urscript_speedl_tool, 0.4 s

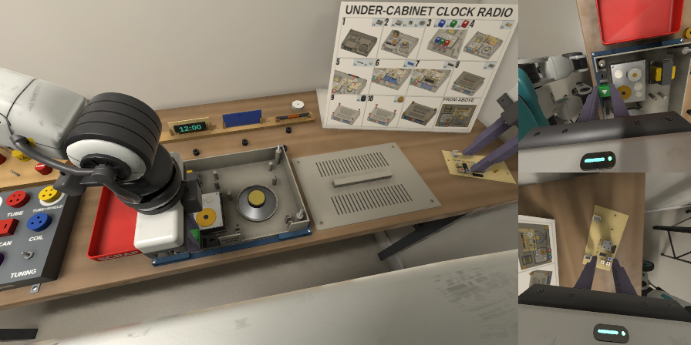R 521 421 335, -1 100 3, -7 3 -100, 37. L -124 403 137, 0 100 0, -20 0 98, 25. Base. Head -10 55. Camera 464, 0 82 57, 100 0 0

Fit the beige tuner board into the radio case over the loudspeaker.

speedl(in_tool([0.077, -0.004, 0.009, -0.07, 0.03, 0.27]), a=5) # right
rq_move(182) # right
speedl(in_tool([0.000, 0.000, 0.000, 0.00, 0.00, 0.00]), a=5) # left
rq_move(255) # left
set_base([0.000, 0.000, 0.000])
set_head([0.00, 0.00])
